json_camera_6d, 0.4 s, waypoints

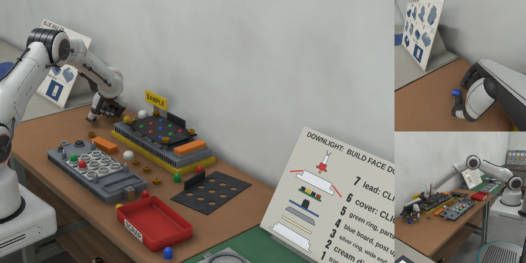R -392 -55 2275, -50 69 52, 37 -38 85, 18, tips 24 39 154, 24 94 156, 9 62 106, -14 57 94, -31 55 85. Base. Camera 909, 1 -91 -41
{"arm": {"position": [-0.392, -0.055, 2.275], "rotation": [-0.784, -0.617, 0.067, 0.369, -0.377, 0.849], "gripper": 0.018, "thumb": [0.024, 0.039, 0.154], "index": [0.024, 0.094, 0.156], "middle": [0.009, 0.062, 0.106], "ring": [-0.014, 0.057, 0.094], "little": [-0.031, 0.055, 0.085]}, "base": [0.000, 0.000, 0.000]}

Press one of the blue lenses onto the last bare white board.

{"arm": {"position": [-0.402, -0.040, 2.286], "rotation": [-0.784, -0.617, 0.067, 0.371, -0.379, 0.848], "gripper": 0.018, "thumb": [0.024, 0.038, 0.154], "index": [0.024, 0.094, 0.156], "middle": [0.009, 0.062, 0.106], "ring": [-0.014, 0.057, 0.094], "little": [-0.030, 0.055, 0.085]}, "base": [0.000, 0.000, 0.000]}
